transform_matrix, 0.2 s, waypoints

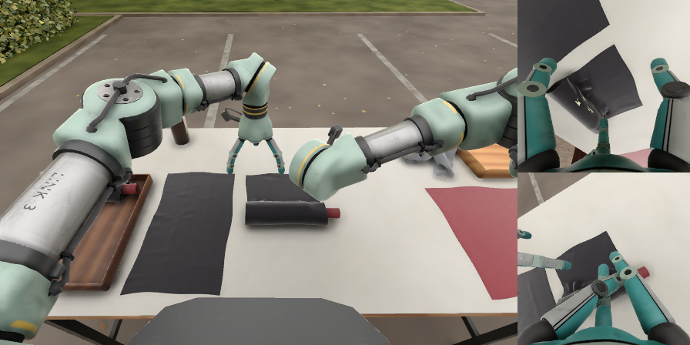R 537 -137 964, 68 -18 -71, -67 -55 -50, 30, tips 0 34 129, 13 12 156, -15 8 156. L 619 9 934, 0 0 -100, 100 0 0, 142, tips 0 80 147, 69 -40 147, -70 -40 147. Base. Head 0 45. Camera 109 -1 1396, 70 0 -71, 0 -100 0
right matrix: 0.302 -0.666 0.682 0.537 -0.814 -0.553 -0.179 -0.137 0.496 -0.501 -0.709 0.964; gripper: 0.030; thumb: 0.000 0.034 0.129; index: 0.013 0.012 0.156; middle: -0.015 0.008 0.156
left matrix: -0.004 1.000 -0.003 0.619 1.000 0.004 0.002 0.009 0.002 -0.003 -1.000 0.934; gripper: 0.142; thumb: 0.000 0.080 0.147; index: 0.069 -0.040 0.147; middle: -0.070 -0.040 0.147
base: 0.000 0.000 0.000
head: 0.002 0.784

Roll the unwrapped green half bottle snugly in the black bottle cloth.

right matrix: 0.305 -0.551 0.777 0.529 -0.750 -0.642 -0.161 -0.132 0.587 -0.534 -0.609 0.964; gripper: 0.031; index: 0.014 0.013 0.155; middle: -0.016 0.008 0.155
left matrix: -0.003 1.000 -0.013 0.622 1.000 0.003 0.004 0.007 0.004 -0.013 -1.000 0.933; thumb: 0.000 0.084 0.146; index: 0.071 -0.041 0.146; middle: -0.071 -0.041 0.147
head: 0.003 0.784
